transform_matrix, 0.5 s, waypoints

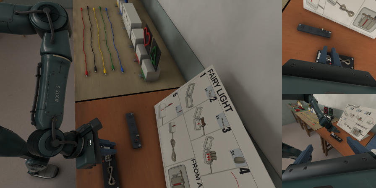R 373 -197 1070, 28 90 -34, 95 -22 21, 110. L 547 129 869, 63 29 -72, 41 -91 0, 13. Base. Camera 606 -29 1390, 0 61 -79, 98 15 12
right matrix: -0.117 0.953 0.280 0.373 0.388 -0.215 0.896 -0.197 0.914 0.214 -0.345 1.070; gripper: 0.110
left matrix: 0.659 0.414 0.628 0.547 0.299 -0.910 0.287 0.129 0.690 -0.002 -0.724 0.869; gripper: 0.013
base: 0.000 0.000 0.000

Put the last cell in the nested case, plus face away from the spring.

right matrix: -0.117 0.953 0.280 0.373 0.389 -0.215 0.896 -0.196 0.914 0.213 -0.345 1.070
left matrix: 0.687 0.493 0.534 0.607 0.382 -0.870 0.311 0.203 0.617 -0.009 -0.787 0.863
